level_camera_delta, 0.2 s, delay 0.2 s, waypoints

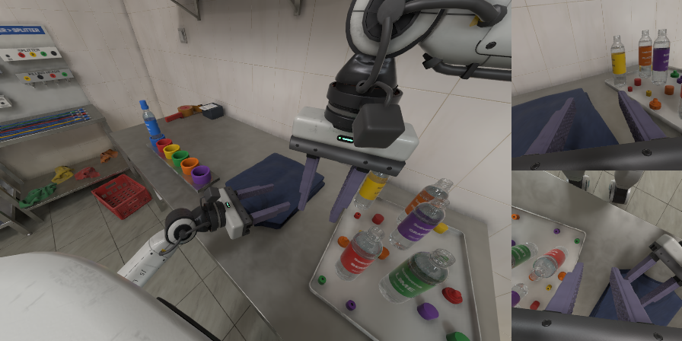R 113 248 195, 0 100 0, -89 -1 46, 44. L 61 373 332, 87 17 47, 47 0 -88, 70. Base. Head 27 40. Camera 507, 0 64 77, 100 0 0

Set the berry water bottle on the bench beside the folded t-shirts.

R499500500500500500500 L498500500 B507500480
